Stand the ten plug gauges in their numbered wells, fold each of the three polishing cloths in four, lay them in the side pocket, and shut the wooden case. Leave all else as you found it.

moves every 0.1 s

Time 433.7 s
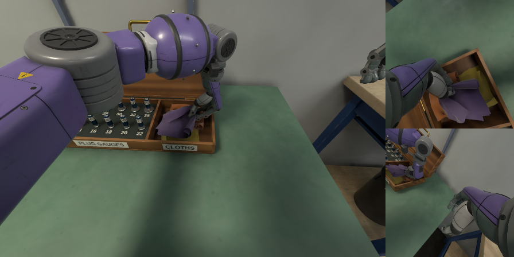C547 R582536309499600500472499596046t515516624i521578625m504578625r488577622e623520228 L497585342432573491428431490000t514463624i520449625m504449626r487452622e458526298 E503546

L503499501500500496500
L501500500500500497500
L501500500
hold
hold
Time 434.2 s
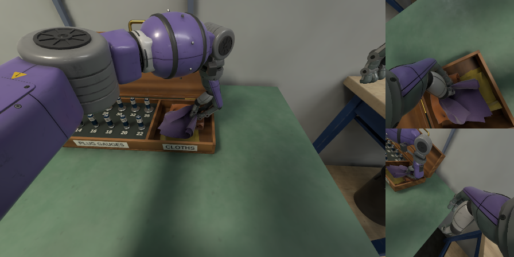C547 R582536309499600500472499596046t515516624i521578625m504578625r488577622e623520228 L498585343436576491424435490000t514463624i520449625m504449626r487452622e457526299 E503546

hold
Lt504471487i500516493m500509495r500499500
L499499499t502485494i501504497m500499498r500492500
L498498499500499499500t501502499i502490500m500489500r500488501
L497497499500499498500t501509500i503486500r500486500
L497497500501500497500t500512501i502487500m500488500r501490499
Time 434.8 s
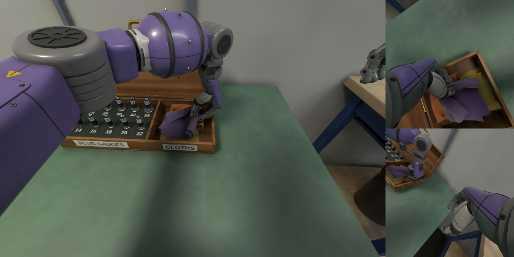C547 R582536309499600500472499596046t515516624i521578625m504578625r488577622e623520228 L498584342437577491424436489004t515462623i520444625m504443625r487443622e455526299 E503546

L497497500501500496500t500508501i501493500m500493500r500493499
L498497500500500496500i501499500m500497500r500497500
L499497500500500495500i500501500
L501497500501500493500
L501497501501500490500
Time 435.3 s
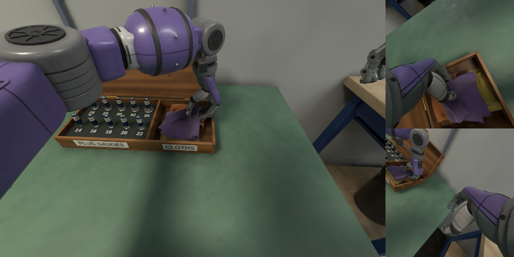C547 R582536309499600500472499596046t515516624i521578625m504578625r488577622e623520228 L497582343444583492418444488023t515472624i521435625m504434625r487434622e448525299 E503546

L502497501501500490500
L503497500501500490500
L504497500501500491500
L504497501501500491500
L504496501501500491500
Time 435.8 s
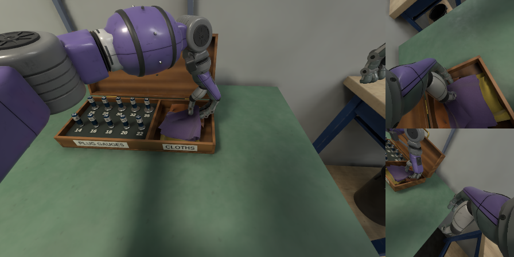C547 R582536309499600500472499596046t515516624i521578625m504578625r488577622e623520228 L500581343460591494409459487023t515472624i521435625m504435625r487434622e441527299 E503546

L503496501501500491500
L503496500501500491500
L502495500501500491500
L502495499501500492500
L501495499501500493500
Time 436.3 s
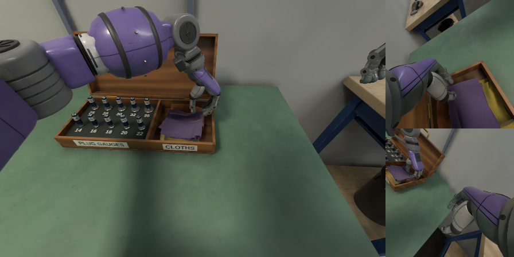C547 R582536309499600500472499596046t515516624i521578625m504578625r488577622e623520228 L502579343475597497404475486023t515472624i521435625m504435625r487434622e434529297 E503546

L501495499501500493500
L500495500500500493500
L500494500500500493500
L500494499501500494500
L500494499501500494500
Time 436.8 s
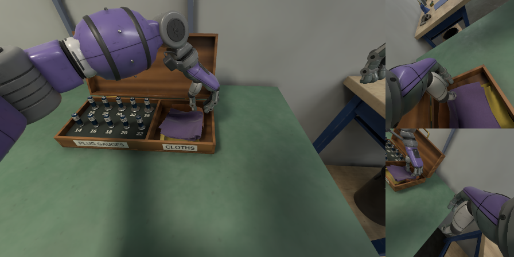C547 R582536309499600500472499596046t515516624i521578625m504578625r488577622e623520228 L503576343487599498402487486023t515472624i521435625m504435625r487434622e429531296 E503546

L499495499500500495500
L499495499500500495500
L499494499501500495500
L498494499501500494500
L498495498501500494500
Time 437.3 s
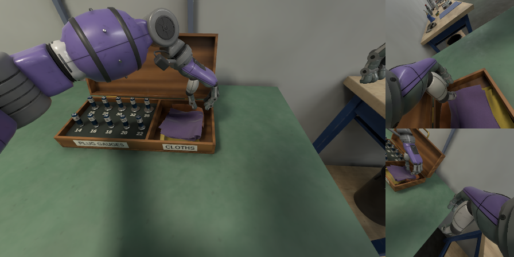C547 R582536309499600500472499596046t515516624i521578625m504578625r488577622e623520228 L502573342497600500401497486023t515472624i521435625m504435625r487434622e424533295 E503546

L498495498500500495500
L499497499500500497500
hold
hold
hold
R500499500 L500499500
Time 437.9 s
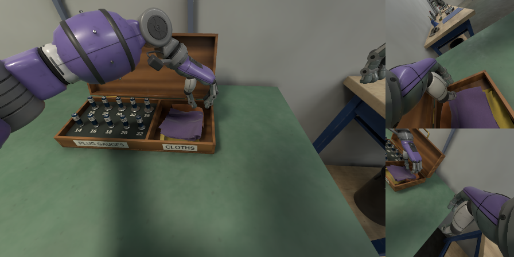C547 R582536309499600500472499596046t515516624i521578625m504578625r488577622e623520228 L502571342502600500401502486023t515472624i521435625m504435625r487434622e422534294 E503546

R500494500e500492498 L500494500e502503499
R500487500e499484497 L500486500e505504499
R500480499501500500500e499478496 L500480500e506500498
R500476499e499474496 L500476500e507495498
R500475500e499473497 L500475500501500500500e507490497
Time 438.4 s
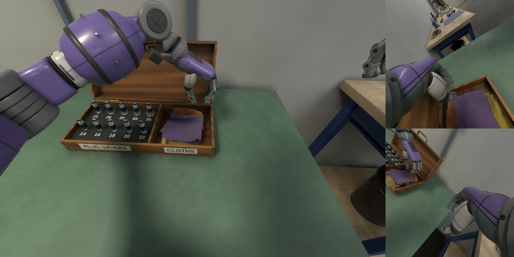C547 R582534310499600501472499596046t515516624i521578625m504578625r488577622e623517228 L502569343502600500401502486023t515472624i521435625m504435625r487434622e424539295 E503546

R500475500e499471496 L500476500e506487497
R500480499e499474495 L500479500e506485497
R500480499e499475495 L500480500e506485496
R500479500501500500500e499473495 L501478500e506483496
R500477500e498470494 L501476500501500500500e506481496
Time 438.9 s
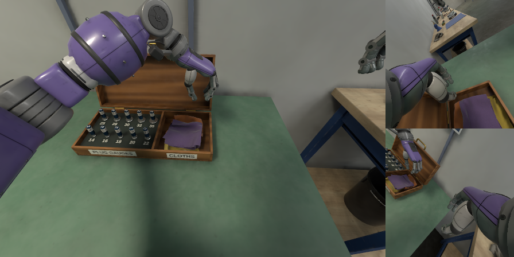C547 R582533314499600502472498596046t515516624i521578625m504578625r488577622e622515229 L502568347502600501401503486023t515472624i521435625m504435625r487434622e427544297 E503546

R500479499e498472495 L500480499e505483495
R500478499e498471494 L499479500e506482494
R500479500e498469494 L500479500e507480494
R500480500e497468493 L500480500e508480493
R500480499e497466492 L500480500e509480492
